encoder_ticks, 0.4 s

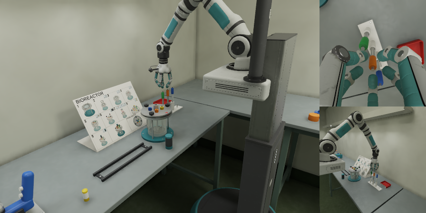R joints 5 37 105 1 37 70, 582 -42 216, 0 1 -100, 25 -97 0, 36, tips 0 -26 146, 25 -8 146, 15 21 146, -15 21 147, -25 -8 147. Torso joints 859. Base. Camera -311 1147 673, 57 -73 -38, -79 -61 -4
2103,2468,3247,2055,2473,2848,36,0,-26,146,25,-8,146,15,21,146,-15,21,147,-25,-8,147,859,0,0,2048

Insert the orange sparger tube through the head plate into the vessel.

2134,2492,3259,2051,2438,2817,29,0,-22,145,20,-6,144,12,17,144,-12,16,144,-18,-6,144,859,0,0,2048
